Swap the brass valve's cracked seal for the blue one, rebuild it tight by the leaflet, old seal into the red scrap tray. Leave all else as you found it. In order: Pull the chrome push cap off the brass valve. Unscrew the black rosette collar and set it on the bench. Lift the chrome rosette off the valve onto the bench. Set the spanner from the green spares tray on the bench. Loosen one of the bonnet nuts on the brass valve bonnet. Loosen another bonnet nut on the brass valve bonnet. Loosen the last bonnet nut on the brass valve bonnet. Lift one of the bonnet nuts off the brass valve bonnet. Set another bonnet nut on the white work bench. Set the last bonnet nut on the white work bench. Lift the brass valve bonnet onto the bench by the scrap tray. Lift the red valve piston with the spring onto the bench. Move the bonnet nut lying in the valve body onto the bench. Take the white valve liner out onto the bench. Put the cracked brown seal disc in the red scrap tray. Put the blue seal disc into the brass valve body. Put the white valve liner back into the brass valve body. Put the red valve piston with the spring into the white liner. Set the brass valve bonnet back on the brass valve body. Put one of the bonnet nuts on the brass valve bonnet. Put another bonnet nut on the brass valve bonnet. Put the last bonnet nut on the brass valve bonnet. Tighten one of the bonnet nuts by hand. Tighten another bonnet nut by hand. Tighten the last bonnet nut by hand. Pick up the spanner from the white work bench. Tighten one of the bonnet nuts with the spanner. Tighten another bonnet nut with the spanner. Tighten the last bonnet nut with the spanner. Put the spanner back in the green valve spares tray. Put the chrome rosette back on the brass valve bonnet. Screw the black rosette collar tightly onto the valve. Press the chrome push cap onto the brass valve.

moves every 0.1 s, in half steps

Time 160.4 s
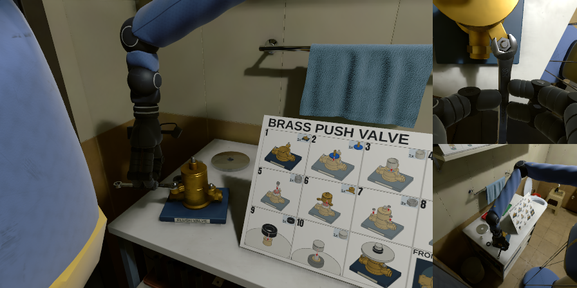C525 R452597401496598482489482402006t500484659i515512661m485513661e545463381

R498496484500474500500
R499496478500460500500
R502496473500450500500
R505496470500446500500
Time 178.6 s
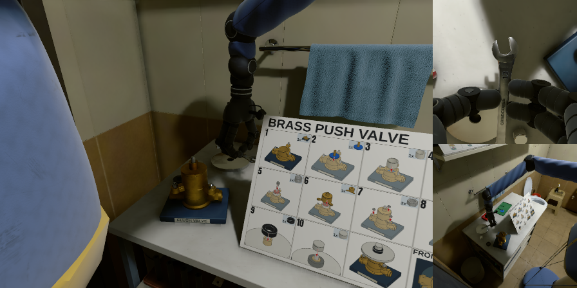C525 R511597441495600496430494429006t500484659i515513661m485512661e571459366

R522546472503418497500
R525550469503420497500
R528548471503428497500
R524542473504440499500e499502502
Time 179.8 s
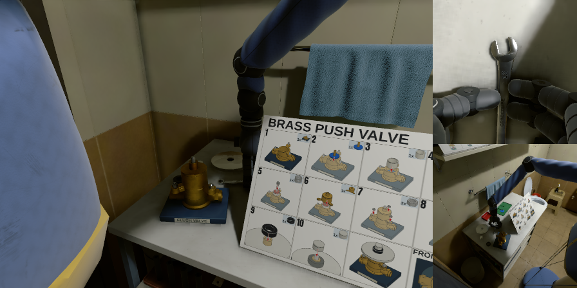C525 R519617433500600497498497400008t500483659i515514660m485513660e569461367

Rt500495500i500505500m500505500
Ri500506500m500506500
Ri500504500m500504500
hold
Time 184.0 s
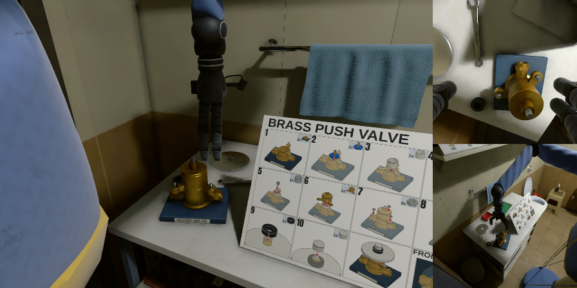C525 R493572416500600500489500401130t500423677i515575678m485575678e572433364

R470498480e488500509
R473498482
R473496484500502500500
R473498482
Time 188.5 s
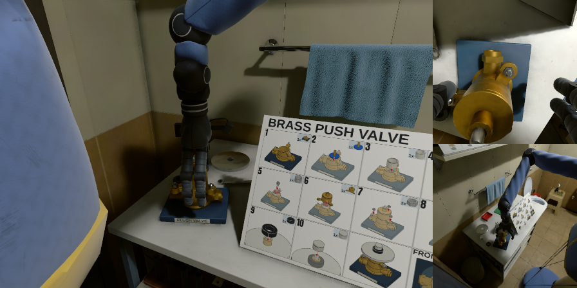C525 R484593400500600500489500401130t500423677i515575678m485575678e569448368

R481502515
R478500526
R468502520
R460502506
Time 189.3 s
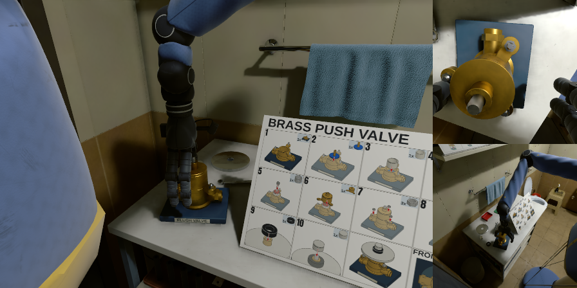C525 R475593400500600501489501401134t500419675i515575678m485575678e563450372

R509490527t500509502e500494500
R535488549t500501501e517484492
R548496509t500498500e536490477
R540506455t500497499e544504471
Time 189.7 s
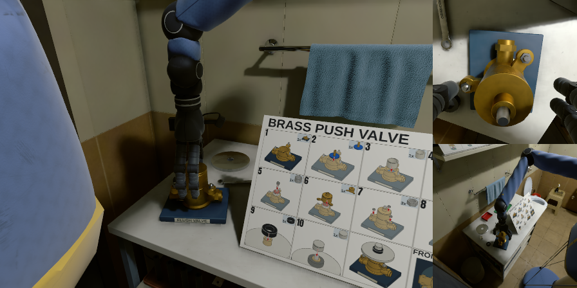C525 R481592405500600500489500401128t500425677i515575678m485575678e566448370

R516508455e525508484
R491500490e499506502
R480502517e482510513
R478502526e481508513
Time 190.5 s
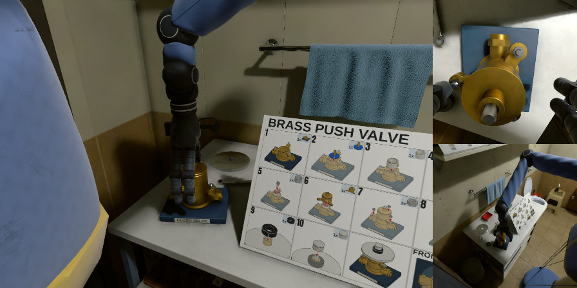C525 R477594403500600500488500401136t500417675i515575678m485575678e563450372

R482496476t500508502
R484494492t500510502
R508490525t500509502
R531486552t500502500
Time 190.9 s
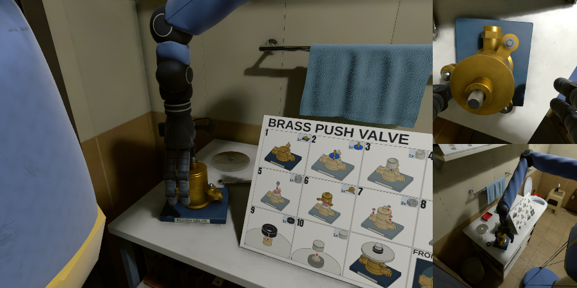C525 R476592402500600500489500401127t500426677i515575678m485575678e562449372

R529490542t500498499
R513496518
R501496504t500498500
hold
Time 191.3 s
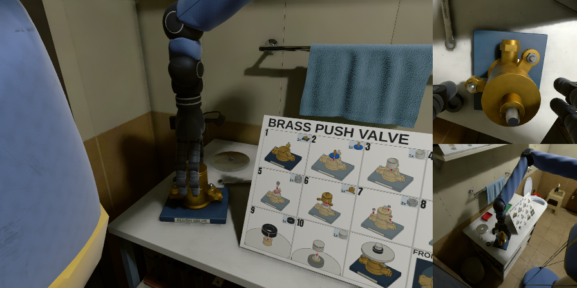C525 R480592408500600500489500401129t500424676i515575678m485575678e564448371

hold
hold
R514506464
R527512434
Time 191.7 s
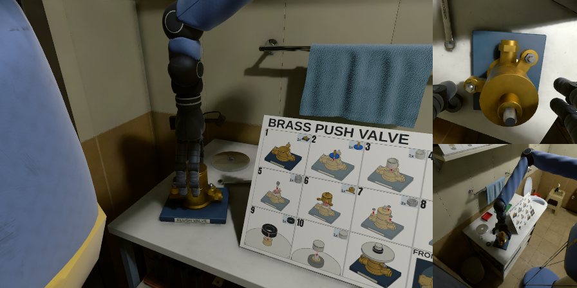C525 R481592405500600500489500401130t500423677i515575678m485575678e566448370

R515510453e525510484
R493506489e497506503
R481502517e482506513
R480502526t500501500e481506513
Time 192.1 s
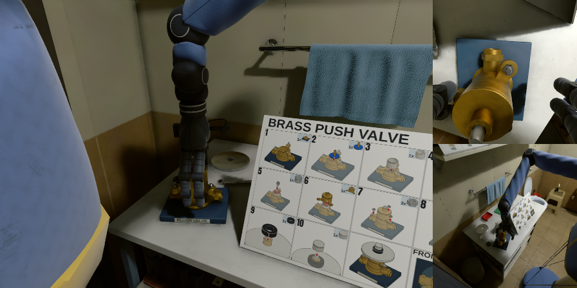C525 R483593401501600501488501401128t500425677i515575678m485575678e568449369

R482502519
Rt500499500
hold
hold
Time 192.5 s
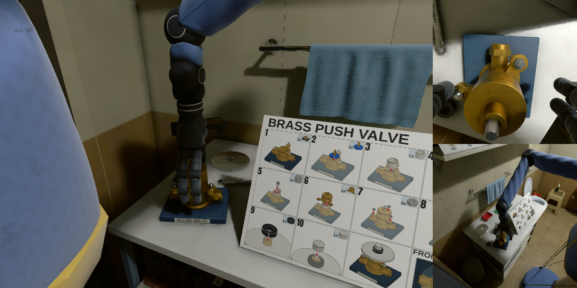C525 R481594404501600501488501401132t500420676i515575678m485575678e566449370

R481498497t500504500
R468500494t500504501
R469500483t500506501
R478500470t500508502
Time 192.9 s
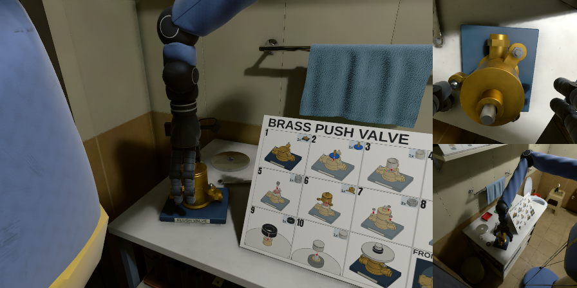C525 R477594403500600501488501401136t500417675i515575678m485575678e563450372

R482498476t500511502
R485494491t500512503
R508490525t500508502
R531488552t500501500e511488493
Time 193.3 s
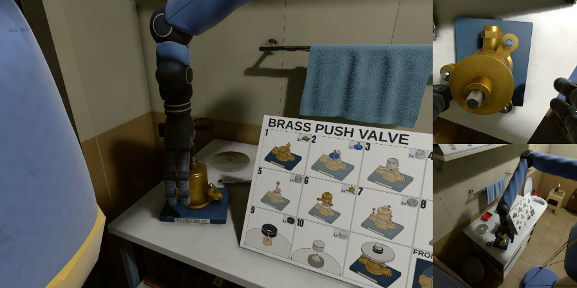C525 R475593402500600500489500401125t500428677i515575678m485575678e563450372

R529492542t500497499e511488495
R513496519t500495499
hold
hold
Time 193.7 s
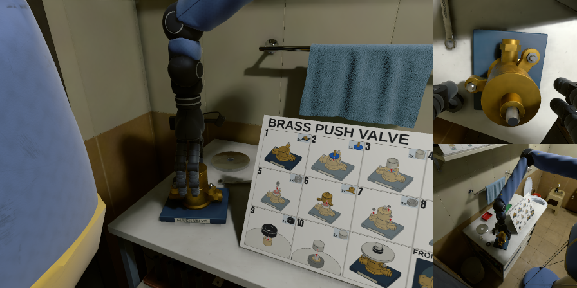C525 R480592408500600500489500401129t500424677i515575678m485575678e563448371

R498496499
hold
R498496499500496500500
R497486497500478500500
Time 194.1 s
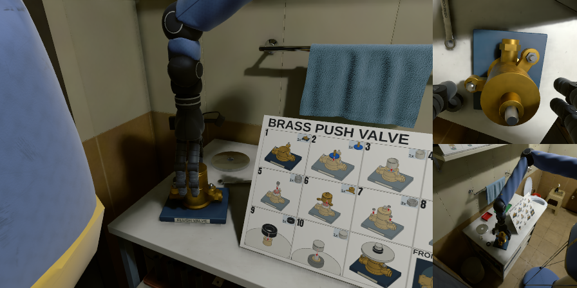C525 R480592408500600500490500400129t500423677i515575678m485575678e564448371

R497476497500454500500
R497478497500434500500
R497486497500420500500e489464505
R497494497500416500500e482466509
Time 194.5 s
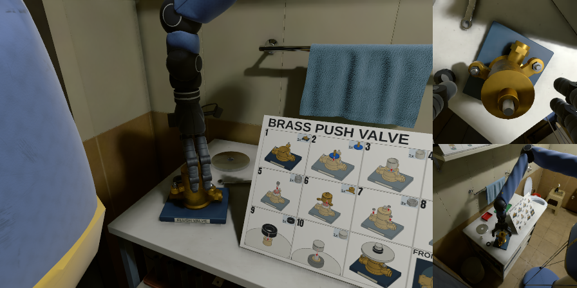C525 R480588407500600500536500407129t500423677i515575678m485575678e562441372

R496496499500414500500
R496496499500414500500
R497498497500414500500e483470506
R497496497500414502500
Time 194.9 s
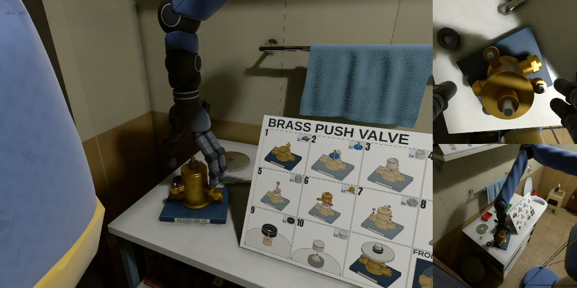C525 R479588407500600500586500449129t500423677i515575678m485575678e557433374

R497496497500414500500e479466507
R497498497500414500500
R495500497500416500500
R495512495498428500500e508520500
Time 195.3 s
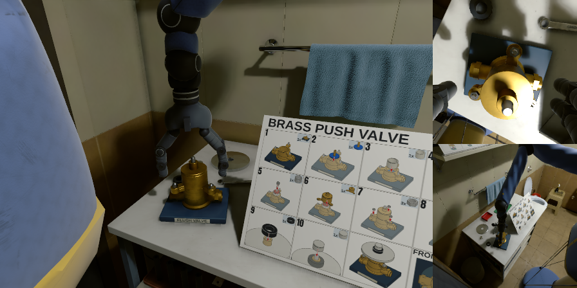C525 R479588406500600500599500512129t500423677i515575678m485575678e551426376

R495518495500442500500e535562491
R497516497500464500500e536564489
R497506497500486500500e523540492
hold
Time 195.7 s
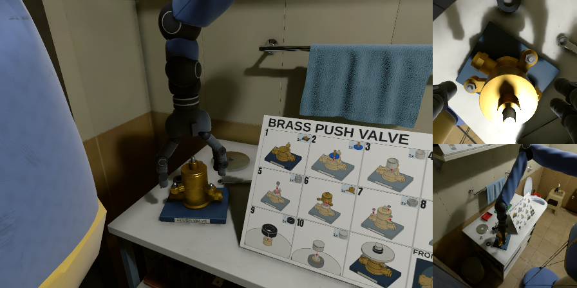C525 R479591406500600500592500540129t500423677i515575678m485575678e557437375

hold
hold
hold
R520508532e528540487
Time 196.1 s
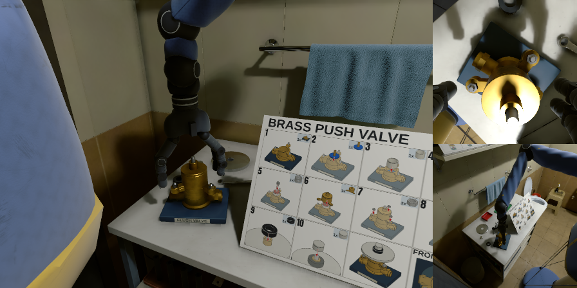C525 R478591406500600500592500540129t500423677i515575678m485575678e557437375

R539514556e535550483
R531512534500500500500e522532488
R508504498e507506496
R487500479e502502500
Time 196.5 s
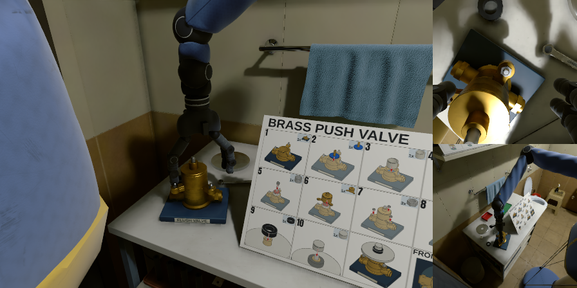C525 R484594413499600500592501540130t500423676i515575678m485575678e562443372

R480498470
R491500463
R509502461t500496499
R526502479
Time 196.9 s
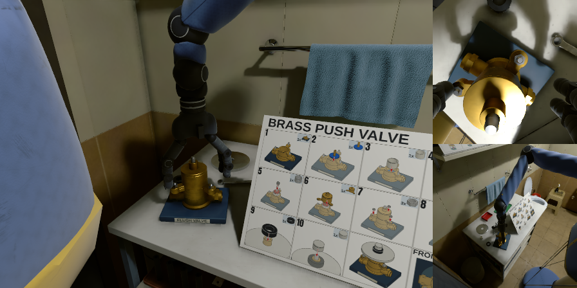C525 R483594407500600500592500539134t500419675i515575678m485575678e564444371

R532500496t500504501
R526496496t500507502
R510494489t500511503
R468490496t500510503
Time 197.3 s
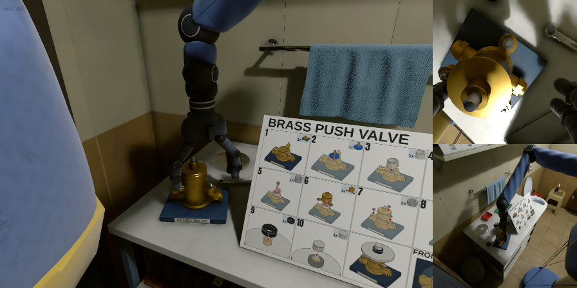C525 R488593405499600500592500540131t500422676i515575678m485575678e568443369

R434488510
R462494538t500501501
R512506559
R527508535t500498499
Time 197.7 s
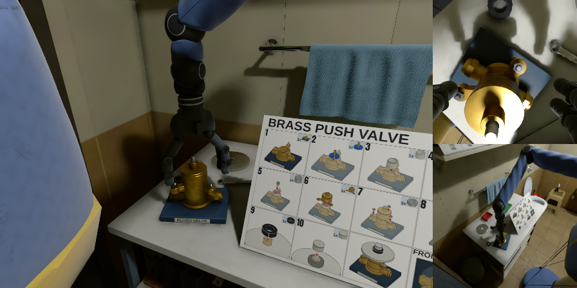C525 R482593412500600500592500540128t500424677i515575678m485575678e561444373

R512504497
R490500476
R482498467
R492500459t500495499
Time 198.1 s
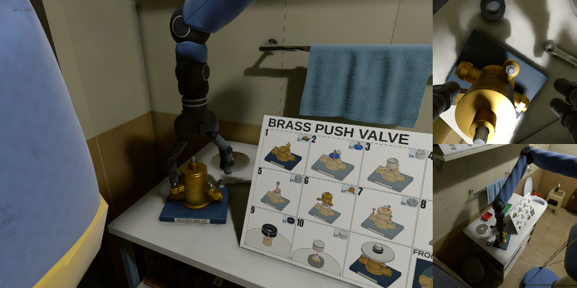C525 R482593411500600501593500538124t500428677i515575678m485575678e562444372

R508502457t500493499
R526502473t500498500
R532500496t500503501e514494490
R524498496t500506502e509488494
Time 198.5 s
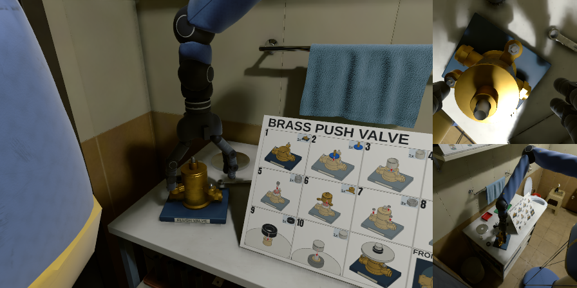C525 R486594406500600500592500540139t500414674i515575678m485575678e566444369

R508492490t500510503e509494494
R468488496t500510502e479500513
R436488509t500507501
R464494540
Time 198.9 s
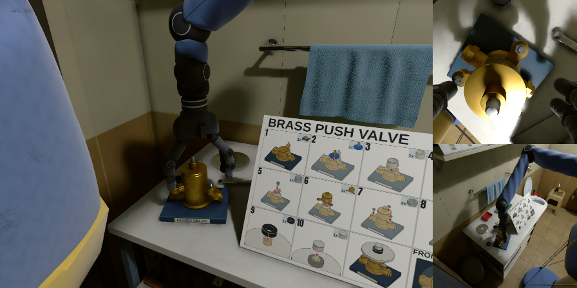C525 R481592406500600500591500540128t500425677i515575678m485575678e562442372

R512506557t500501500
R525508533t500499500
R512506497t500499500
R493500479t500498500
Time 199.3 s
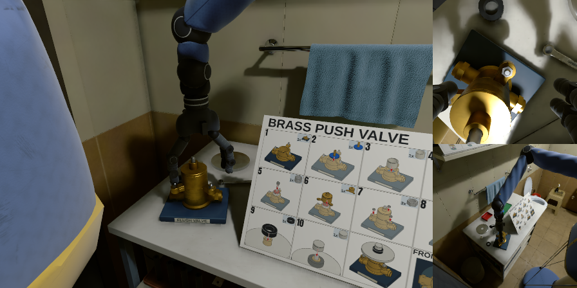C525 R484594413500600500592500540129t500424677i515575678m485575678e562444372

R482498469
R490498461
R506502459t500495499
R527502477
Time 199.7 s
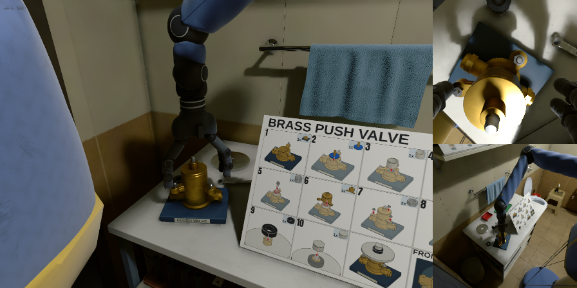C525 R482594407500600500592500538134t500419676i515575678m485575678e564444371

R532498496t500504501
R526496496t500507502
R510494489t500511502
R470490495t500511502
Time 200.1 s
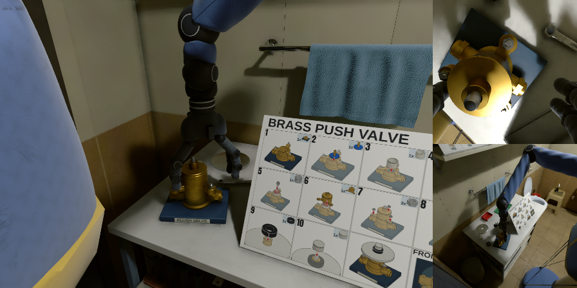C525 R488593405500600500592500540132t500421676i515575678m485575678e568443368

R435486504
R444488506t500500501
R472494503t500499500
R493498498t500498500
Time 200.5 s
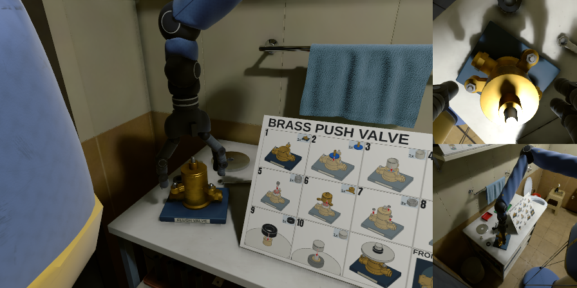C525 R478591406500600500592500540128t500425677i515575678m485575678e561443373

Rt500498499
hold
Rt500499500
hold
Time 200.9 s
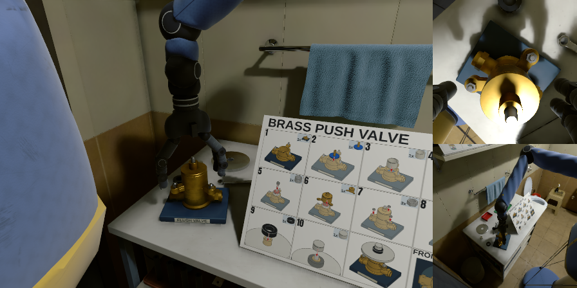C525 R478592406500600500592500540130t500423676i515575678m485575678e561443373

hold
R496498499
hold
hold
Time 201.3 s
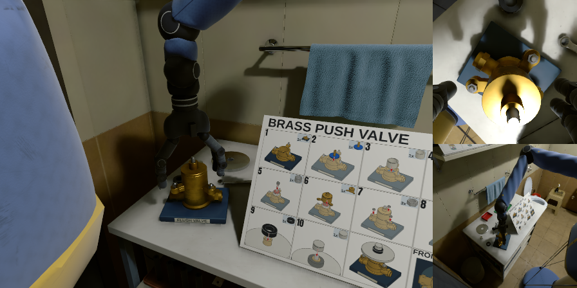C525 R478592406500600500592500540130t500423677i515575678m485575678e561443373

R520504532e500496500
R539508558e505500497
R530506538
R508504498
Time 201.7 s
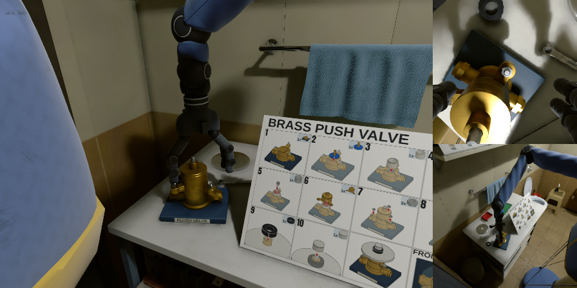C525 R484593413500600500592500540130t500423677i515575678m485575678e562443372

R489498480
R482498469
R491500463
R509500461
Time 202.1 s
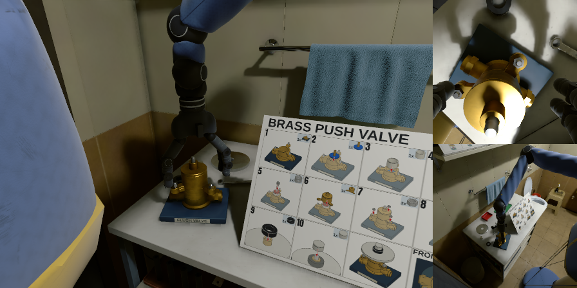C525 R482593408500600500592500539133t500420676i515575678m485575678e562444372

R526500479t500502500
R533498498t500505501
R526496498t500508501
R510492491t500511502
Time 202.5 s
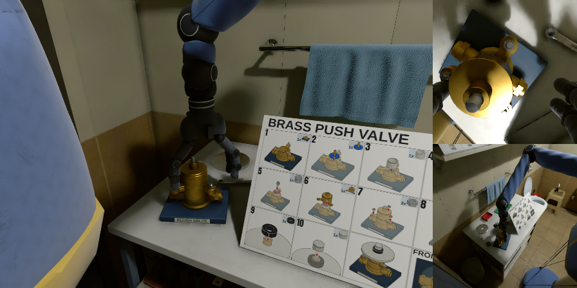C525 R488593405500600500591500541133t500420675i515575678m485575678e567443369

R466490496t500511502
R434488508t500505501
R462496538t500500501
R512506559t500498500e489504507
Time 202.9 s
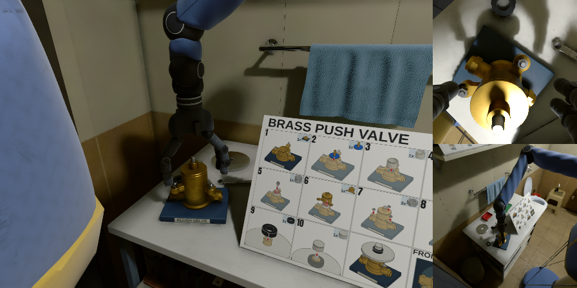C525 R481592410500600500592500540128t500425677i515575678m485575678e561443373

R527508535t500497500e507502496
R512504497e505504497
R492500477
R482498469
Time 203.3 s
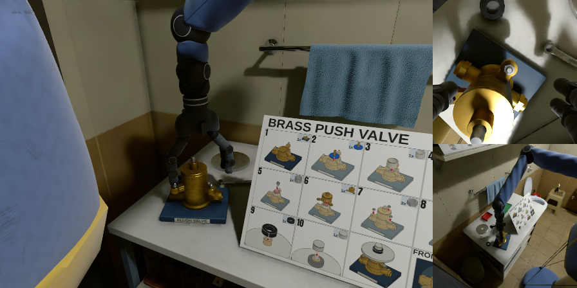C525 R483593412500600501592500539128t500425677i515575678m485575678e562443372

R491498463
R507500461t500497499
R526498479t500502500
R532498496t500505501
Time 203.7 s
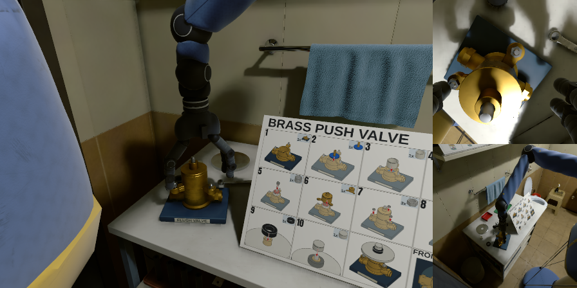C525 R485593406500600500592500540138t500415674i515575678m485575678e565443370

R526496496t500508502
R510494489t500512503
R468490496t500511503
R434488510t500507501
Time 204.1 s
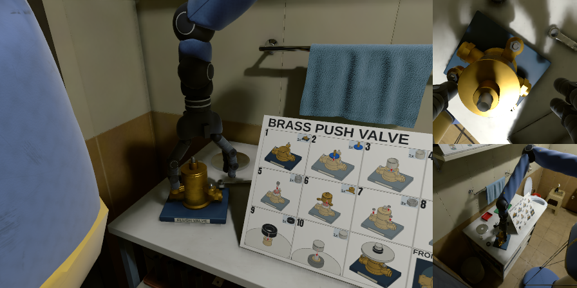C525 R483592405500600500591500541127t500426677i515575678m485575678e566442370

R462496540t500502500
R512506559t500501500
R527508533t500497500
R511504495
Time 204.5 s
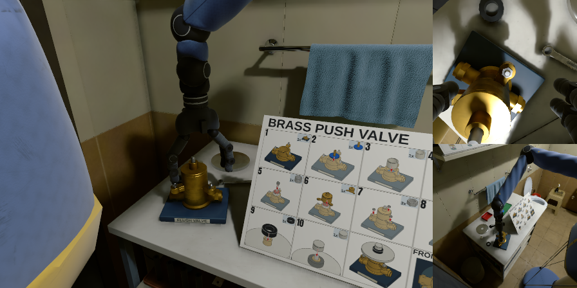C525 R484593413500600500592500540128t500425677i515575678m485575678e562443372

R492500477
R482498469t500497499
R490500461e500496500
R506502455t500490498e511496493
